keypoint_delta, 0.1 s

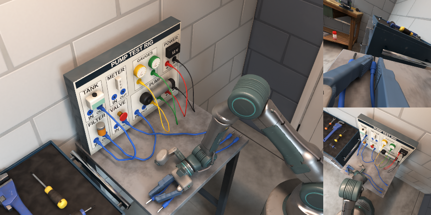R -35 1158 679, -80 31 -52, -57 -10 81, 13. Base. Camera 2057, 0 71 70, 100 0 0

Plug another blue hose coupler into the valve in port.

R500492502491498511506501491 B500500500
